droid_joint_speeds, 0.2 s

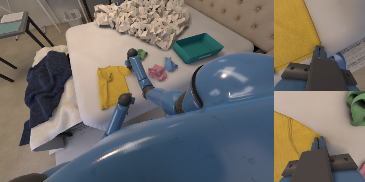R joints 4 30 80 3 -92 -7, 672 -250 18, 31 2 -95, 6 -100 0, 8. L joints -52 3 116 -8 -96 6, 376 -110 9, 36 -22 -91, -67 -74 -9, 5. Torso joints 468. Base. Camera 86 -29 691, 42 -22 -88, -45 -89 0

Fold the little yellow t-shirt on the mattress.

[-0.02, 0.00, 0.00, -0.01, -0.01, 0.02, 0.93, 0.01, 0.02, -0.01, 0.00, -0.02, -0.01, 0.94, 0.000, 0.000, 0.000, 0.00]
